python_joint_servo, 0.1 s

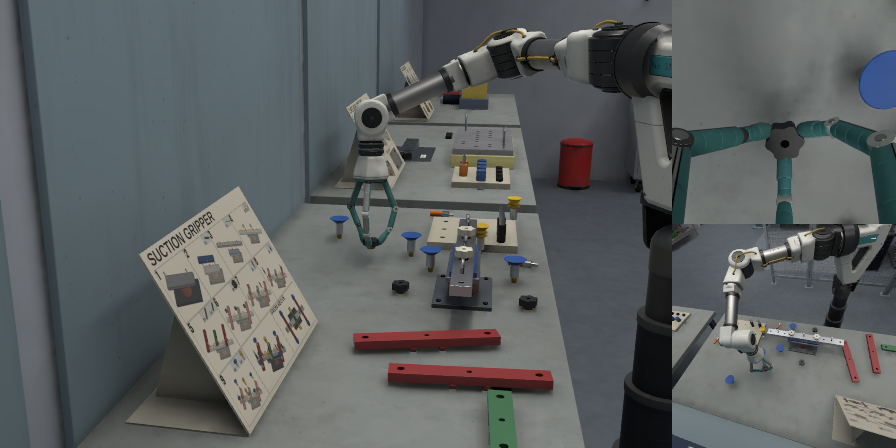R joints 85 91 -109 80 -80 66 44, 380 -608 51, 2 8 -100, -52 85 6, 27, tips 0 -19 198, 17 11 199, -18 11 199. Torso joints 455. Base. Camera 907 1117 603, -24 -93 -27, -97 25 0
arm.servo_j([1.477, 1.588, -1.896, 1.391, -1.404, 1.151, 0.773])
arm.gripper.move(0.027)
arm.move_thumb(0.000, -0.019, 0.198)
arm.move_index(0.017, 0.011, 0.199)
arm.move_middle(-0.018, 0.011, 0.199)
torso.move(0.455)
base.move(0.000, 0.000, 0.000)

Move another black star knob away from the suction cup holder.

arm.servo_j([1.426, 1.548, -1.929, 1.350, -1.371, 1.065, 0.757])
arm.gripper.move(0.012)
arm.move_thumb(0.000, -0.001, 0.192)
arm.move_index(-0.008, -0.005, 0.188)
arm.move_middle(0.009, -0.004, 0.188)
